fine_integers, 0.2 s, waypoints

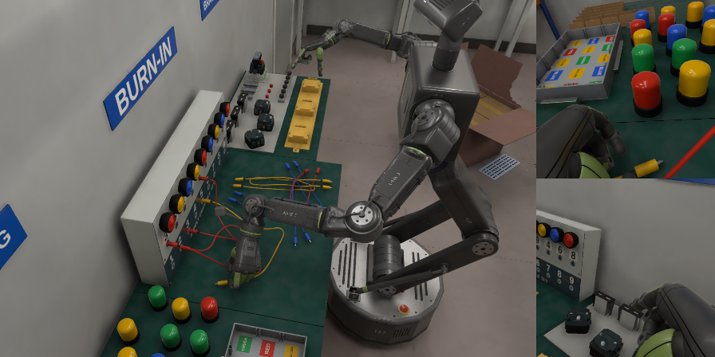R 446 -325 235, 13 55 -83, 92 25 31, 72, tips 15 -12 123, 16 105 124, 6 44 75, -10 40 66, -21 39 60. L 537 546 24, 40 16 -90, 37 -93 0, 10, tips 18 -29 106, 18 -65 108, 7 -43 74, -10 -41 66, -21 -39 59. Base. Camera 300 1200 1030, 14 -73 -67, -98 -20 1
44585,-32496,23496,-16144,-22996,-8006,7197,1509,-1228,12299,1552,10549,12380,590,4387,7464,-994,4014,6643,-2107,3915,6007,53732,54607,2443,-29296,-5616,-6633,1011,1771,-2896,10601,1781,-6502,10763,665,-4313,7429,-993,-4070,6627,-2094,-3942,5935,0,0,0

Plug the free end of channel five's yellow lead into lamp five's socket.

44633,-32508,23477,-16144,-23001,-8006,7191,1492,-1200,12307,1570,10563,12422,591,4387,7454,-997,4042,6638,-2144,3928,6027,54675,54962,1487,-29179,-5669,-6601,1001,1797,-2843,10673,1779,-6495,10731,666,-4329,7374,-999,-4098,6684,-2102,-3945,5925,12,-5,-2
